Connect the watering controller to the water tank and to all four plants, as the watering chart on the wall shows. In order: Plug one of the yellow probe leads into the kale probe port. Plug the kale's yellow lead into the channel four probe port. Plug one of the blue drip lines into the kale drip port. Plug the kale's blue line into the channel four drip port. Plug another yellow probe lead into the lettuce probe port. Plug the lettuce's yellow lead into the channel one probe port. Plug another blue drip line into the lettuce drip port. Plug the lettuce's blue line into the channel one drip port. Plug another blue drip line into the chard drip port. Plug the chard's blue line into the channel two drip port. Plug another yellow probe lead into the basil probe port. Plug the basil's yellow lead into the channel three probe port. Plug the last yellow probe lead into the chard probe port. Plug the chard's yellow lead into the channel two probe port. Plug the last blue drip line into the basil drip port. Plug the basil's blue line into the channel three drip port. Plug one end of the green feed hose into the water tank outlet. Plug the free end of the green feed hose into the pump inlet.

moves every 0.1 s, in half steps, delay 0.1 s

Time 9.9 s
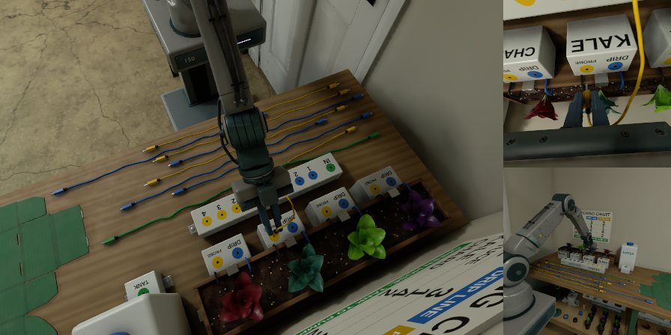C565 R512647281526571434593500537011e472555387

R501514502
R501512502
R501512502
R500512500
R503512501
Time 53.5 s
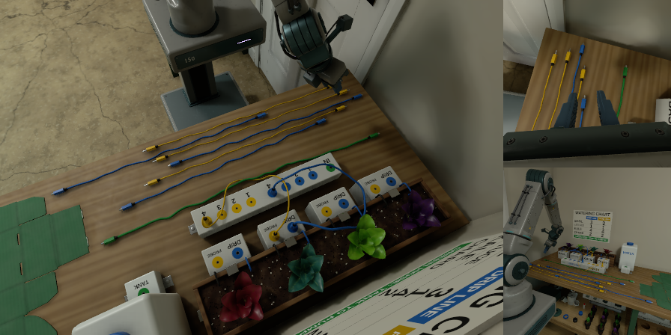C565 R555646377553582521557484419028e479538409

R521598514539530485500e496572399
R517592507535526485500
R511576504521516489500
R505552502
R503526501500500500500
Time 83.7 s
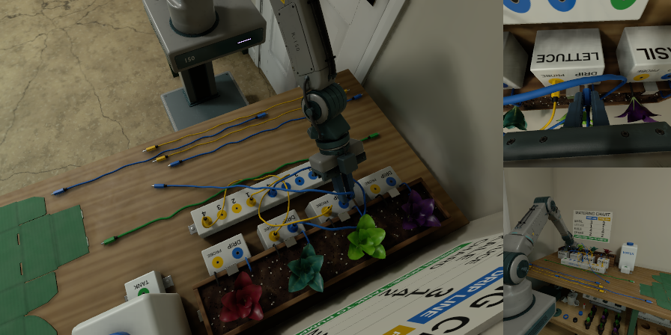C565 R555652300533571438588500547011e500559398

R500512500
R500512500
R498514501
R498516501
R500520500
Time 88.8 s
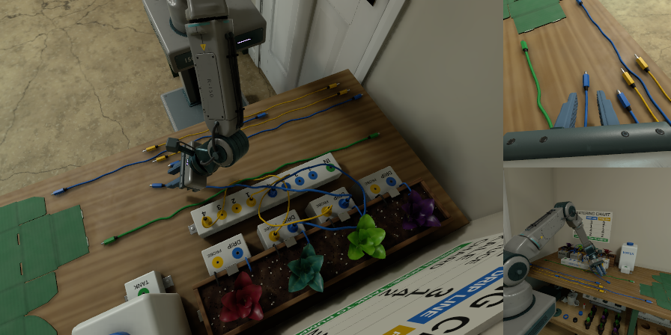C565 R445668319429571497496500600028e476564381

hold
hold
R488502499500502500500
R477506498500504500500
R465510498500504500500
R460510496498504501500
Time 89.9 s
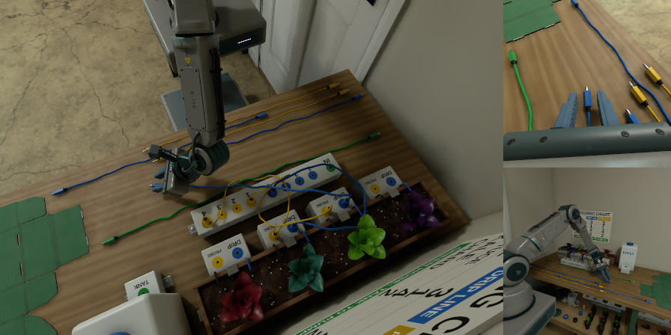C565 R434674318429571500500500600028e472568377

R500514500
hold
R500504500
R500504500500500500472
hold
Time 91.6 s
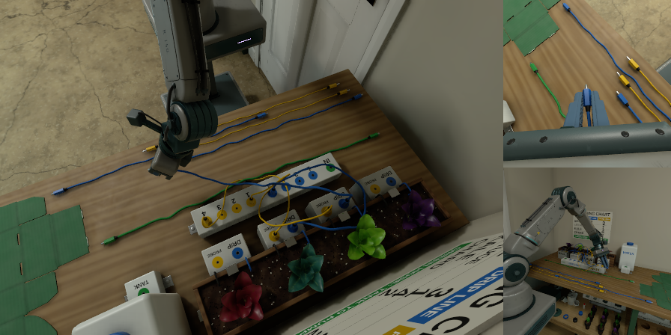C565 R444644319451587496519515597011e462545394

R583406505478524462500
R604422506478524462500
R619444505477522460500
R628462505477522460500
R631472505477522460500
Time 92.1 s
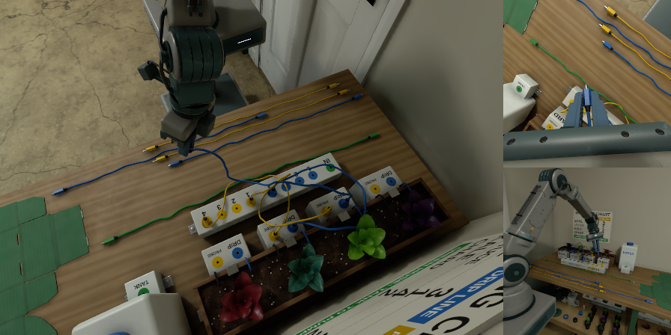C565 R471626320481597484545523586011e461535408

R633476506477522460500
R633476506477524460500
R633478506477524460500
R632478505477522460500
R632478505476522461500
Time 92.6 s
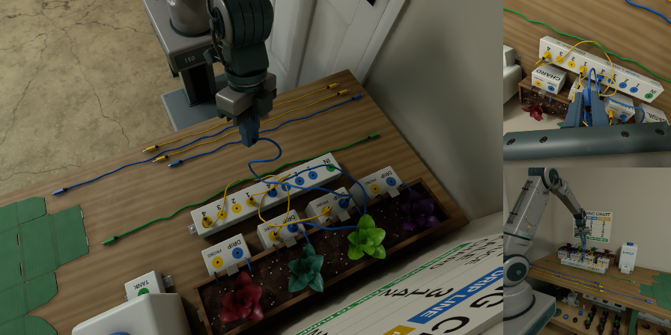C565 R505620322510593465569519570011e466531415

R632484505476522461500
R631496505477522463500
R615528505477520463500
R596564503477520464500
R564596501483516471500
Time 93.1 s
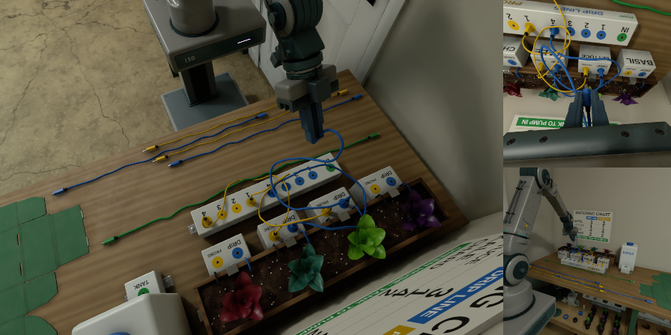C565 R536624322529577443586506551011e479533419

R534614501487512480500
R509624500493506490500
R500624500
R497598499
R498566501
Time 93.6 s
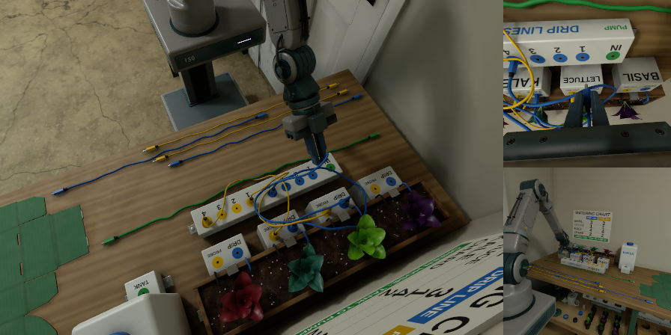C565 R540652322533571437589500546011e498545412

R498532501
hold
hold
hold
hold
R499504498
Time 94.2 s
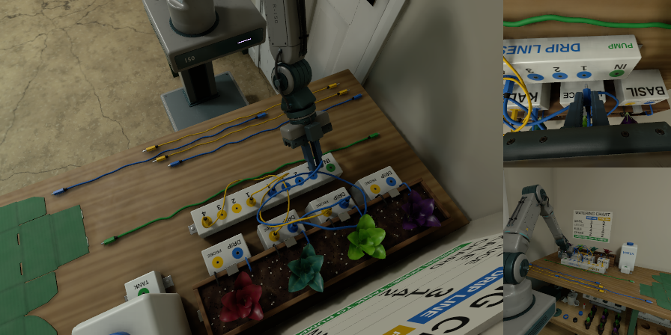C565 R540657323533571437589500547011e500548411

R497510499
R497512499
R497512499
R497512499
R497512499
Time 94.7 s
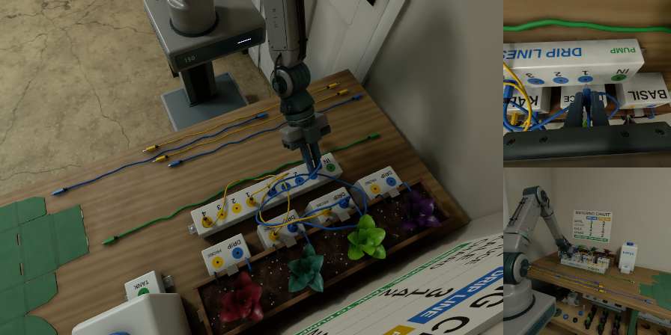C565 R540659322533571437589500547011e501549410

R500512500
R500512500
R500512500
R500512500
R500516500500500500500
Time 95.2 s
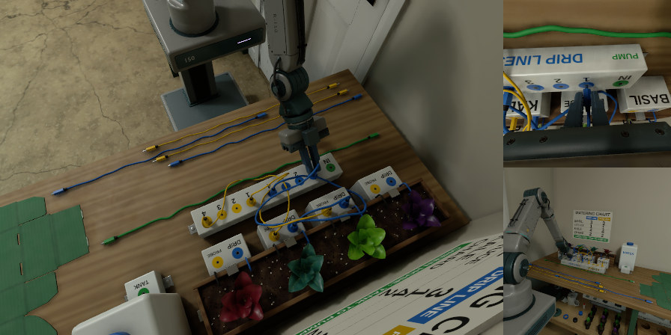C565 R540662322533570437589500546011e502551409

R500518500
R500522500
R500524500
R500528500
R500524500
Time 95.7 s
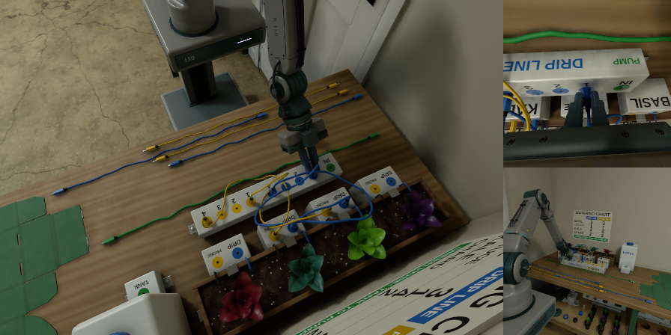C565 R540663322534569436589500546011e503552408

R500502500503500501500
R500502500504500503500
hold
hold
hold
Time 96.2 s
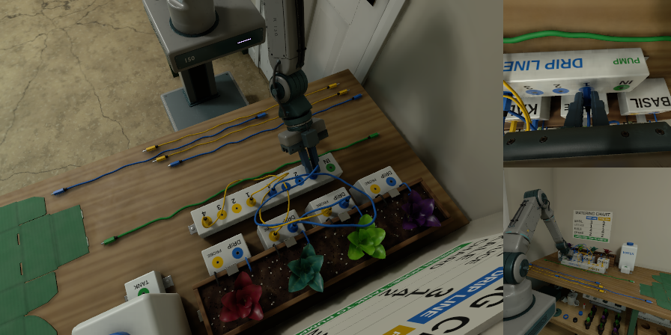C565 R540663322533570437589500546011e503552408

hold
R500502500501500502515
hold
R500500500
hold
R494488510
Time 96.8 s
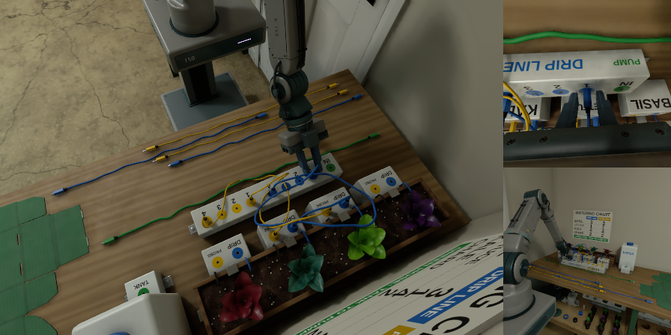C565 R540663322533570437589500546026e503552408

R488470524
R480440539500500500503
R476406546
R477384543502498504500
R481374532505494509500
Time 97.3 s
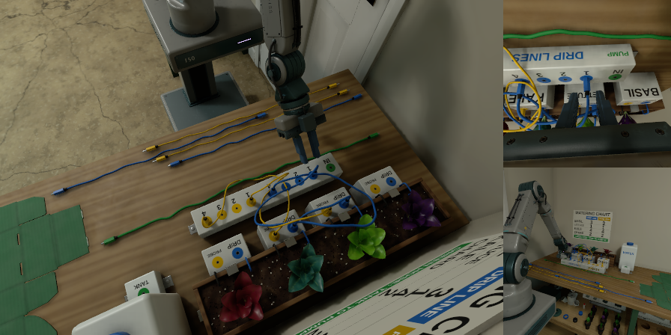C565 R535649330533570437589500546026e493538421

R486378521507486519500
R485382510512478532500
R472390507515472542500
R448404508515468544500
R423434512515468544500
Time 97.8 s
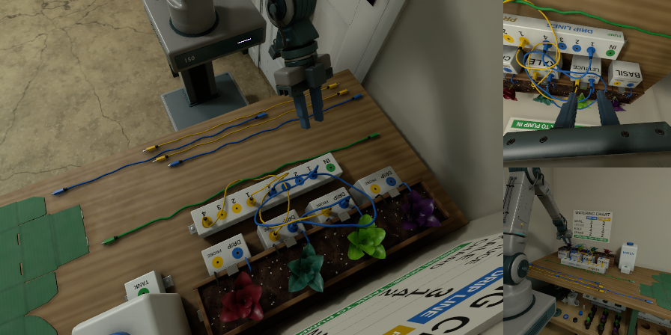C565 R530620335524582448577516562029e472527429

R401472512515468544500
R392508512515468544500
R391528510515468544500
R391538510516470546500
R393542510516470546500
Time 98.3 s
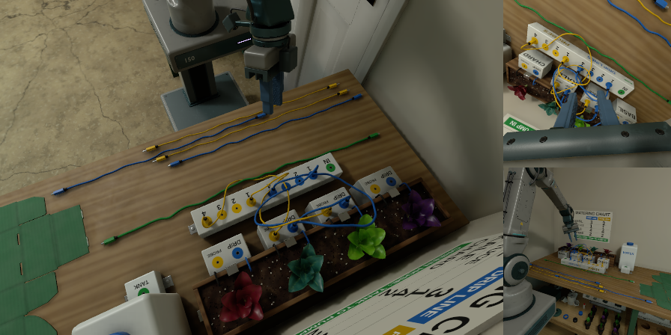C565 R504617338502593464547531583029e466526429

R393542510515470544500
R393542510514470545500
R397546510514470545500
R401552508514470545500
R409560506515470544500
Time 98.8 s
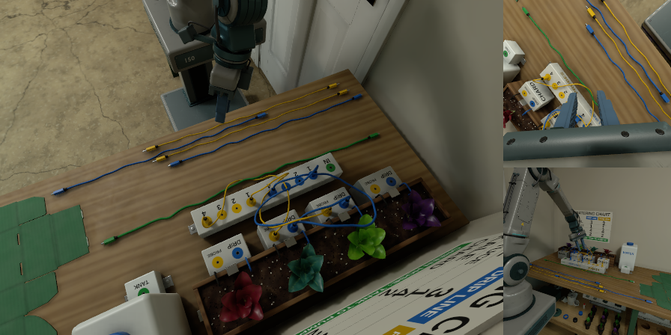C565 R477628341474593474510530595029e465527424

R417570504515468544500
R429584502514468545500
R443594498514470545500
R458600497514470545500
R472606494514468545500
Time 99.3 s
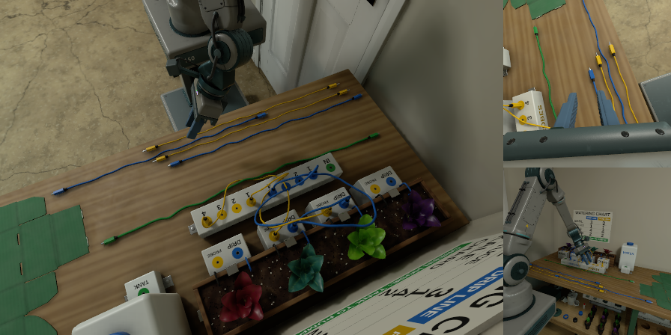C565 R458649342447581475474513596029e475537409

R484596495511474535500
R491576496505486518500
R494548496
R497522499500500500500
hold
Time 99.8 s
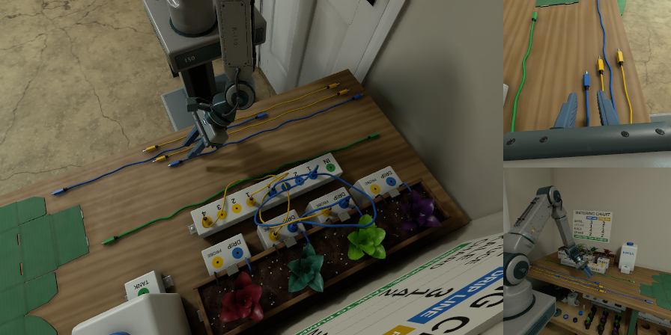C565 R455668340436571471459500591029e486549398

hold
R488502495500502500500
R477506489500504500500
R465508484500504500500
R463510481500504500500
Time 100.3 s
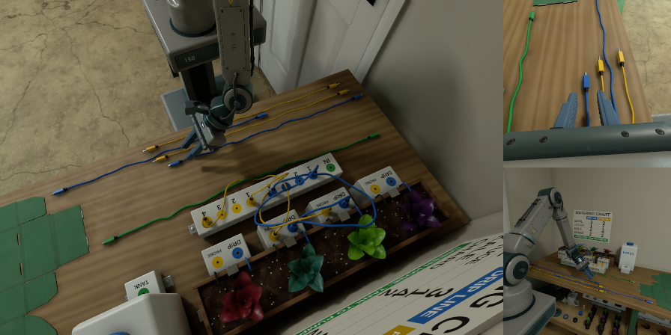C565 R452669339435571472461500592029e484550396

R464516482500506500500
R468522485
R479524490
R491522496
R497518499
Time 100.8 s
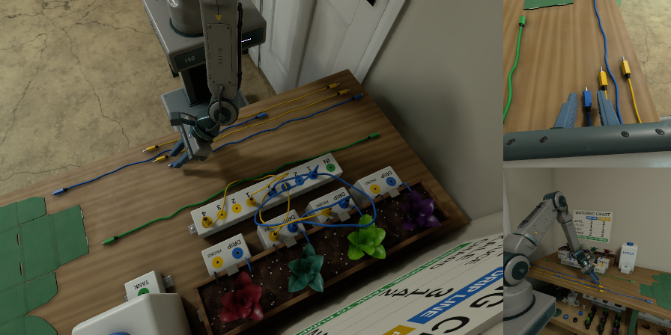C565 R444673335434571474463500593029e483555391

R500514500
hold
hold
R500502500500500500471
hold
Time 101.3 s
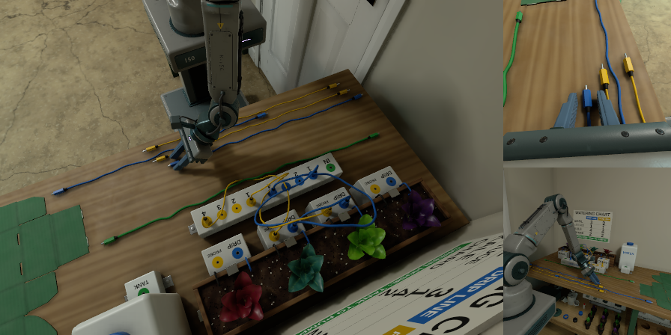C565 R444676335434571474463500593027e484556390

R500504500
hold
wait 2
R503484496
R507462492498502496500
R509434487493512486500
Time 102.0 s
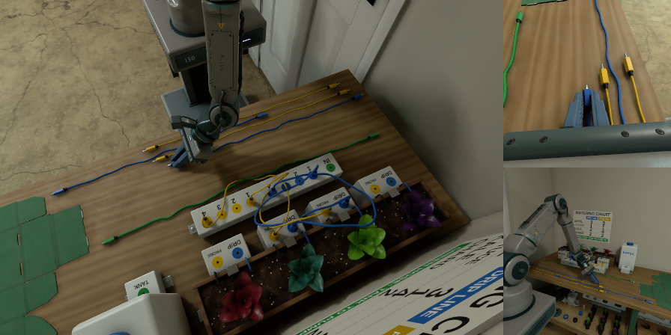C565 R445674335434571474463500593011e483554392

R510418484488522472500
R511412481485528465500
R513412482483530462500
R515414481483530462500
R516414478483530462500
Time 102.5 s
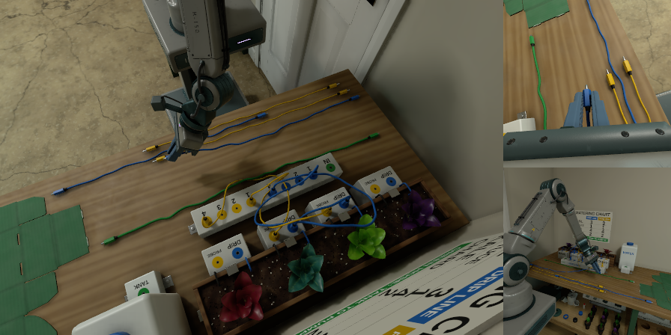C565 R448653331449583477486519597011e468538404

R520420472485530461500
R525424465485530461500
R530432458483530462500
R535438451483530462500
R541448443482530460500
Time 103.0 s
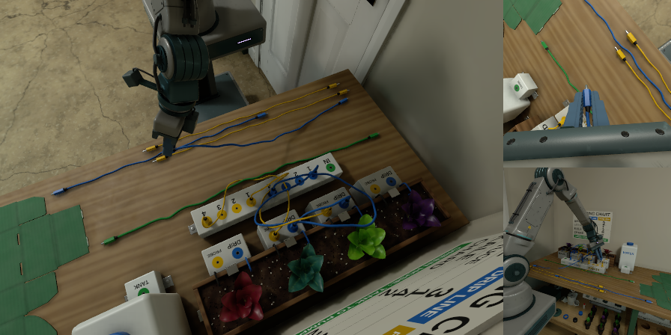C565 R454633322473593474521532592011e458533411

R545456439482530460500
R548466435483530462500
R551472432483528462500
R551476429481530463500
R551478429480530461500
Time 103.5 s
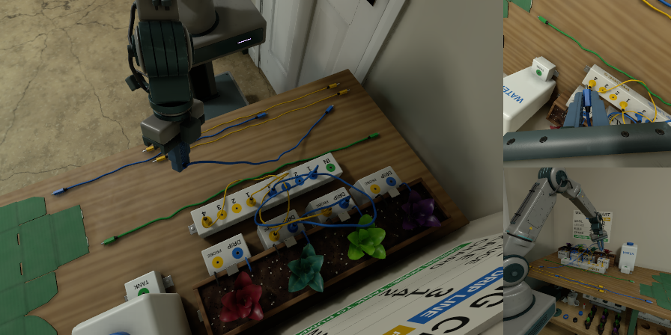C565 R466624306497593463556532577011e456535406

R554478430482530460500
R551480429483530462500
R553482428483530462500
R556488429481530463500
R554504430480530461500
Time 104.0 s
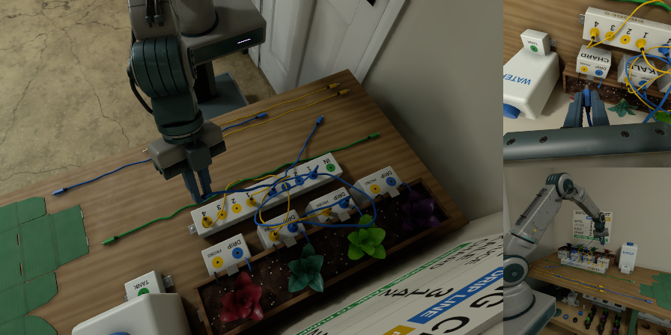C565 R480618287515584448583518553011e457541398

R549524433481528463500
R541556443485522470500
R530584458489516479500
R517610476494510488500
R506618490
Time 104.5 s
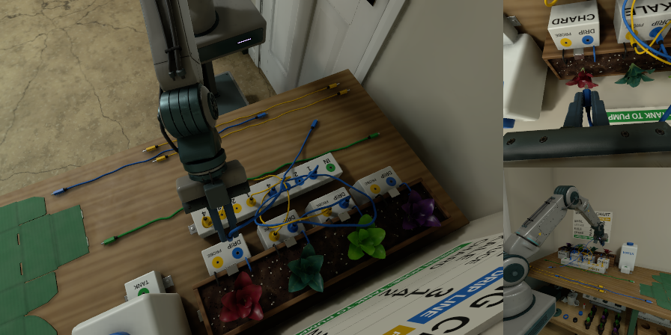C565 R490631273523571434594501533011e459552387

R500598500
R499566503
R501532502
hold
R499502503
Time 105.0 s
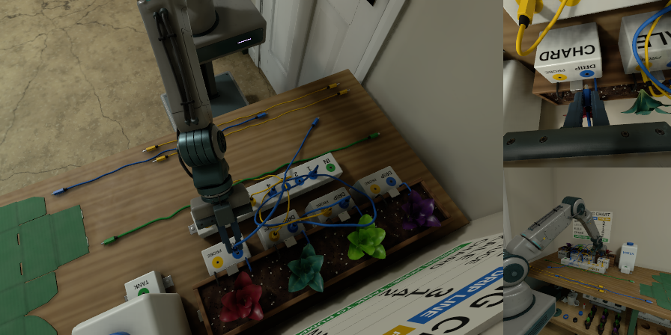C565 R491649272523570433595500533011e458559381

R499500503
hold
hold
R500502500
R502506499
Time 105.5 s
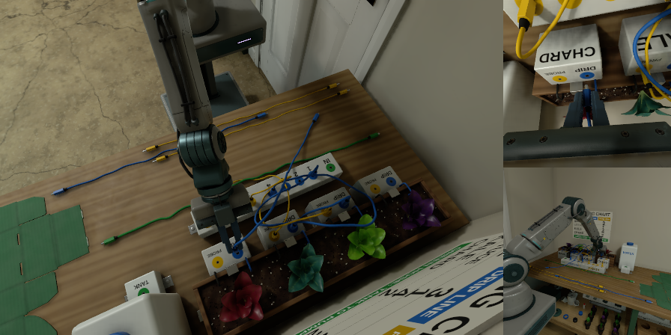C565 R491649272523571433594500533011e458559381

R502510499
R502512499
R503510501
R504510500
R502512499
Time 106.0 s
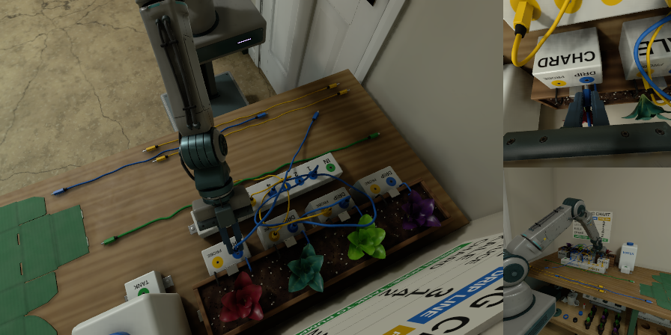C565 R491651272523571433594500533011e458560380

R500512500
R500512500
R500512500
R501514502
R501516502
